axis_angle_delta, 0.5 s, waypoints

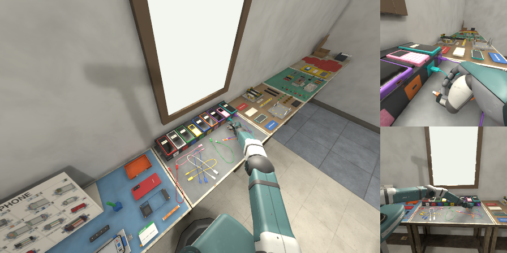R 668 565 13, 0 63 -78, 100 2 1, 0, tips 18 37 106, 19 58 108, 7 43 74. Base. Head 52 50. Camera -13 234 825, 40 51 -77, 79 -62 0

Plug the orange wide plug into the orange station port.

position: -1.7 0.0 -0.5; rotation: -0.06 -0.06 1.00 0.9; gripper: 0.1; thumb: 0.0 -0.2 0.1; index: 0.0 0.0 0.0; middle: 0.0 0.0 0.0
base: 0.0 0.0 0.0
